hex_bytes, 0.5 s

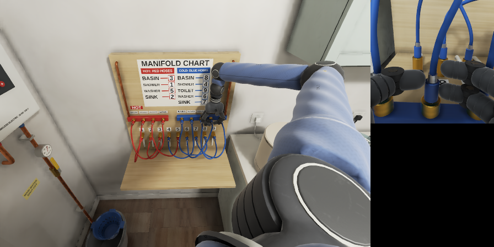R 172 672 884, -1 100 8, -100 -1 -2, 16, tips 0 -20 158, 15 19 160, -15 19 160. Base. Head -48 37. Camera 977, 0 60 80, 100 0 0

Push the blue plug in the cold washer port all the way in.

800800800800800800EC68007F2804800798801800805803800800800800800
